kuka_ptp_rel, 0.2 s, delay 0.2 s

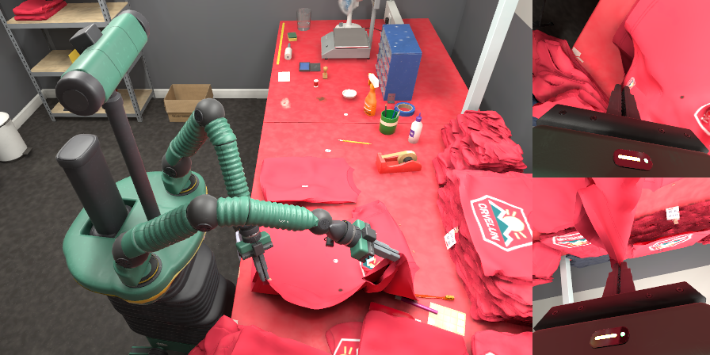R joints -1 48 15 64 -51 15 44, 830 -86 316, 84 8 -53, -9 100 0, 3. L joints -5 30 32 124 -65 5 41, 435 -96 135, 30 -38 -87, 79 61 0, 4. Torso joints 632. Base. Camera 633 -819 1275, -16 72 -68, 98 18 -5

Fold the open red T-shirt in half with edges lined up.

R: PTP_REL {A1 -2.32, A2 0.54, A3 -0.77, A4 -1.10, A5 -0.49, A6 0.19, A7 0.98}
R: GRIP(3.0)
L: PTP_REL {A1 20.42, A2 4.81, A3 16.20, A4 3.71, A5 6.14, A6 2.70, A7 -17.73}
L: GRIP(1.1)
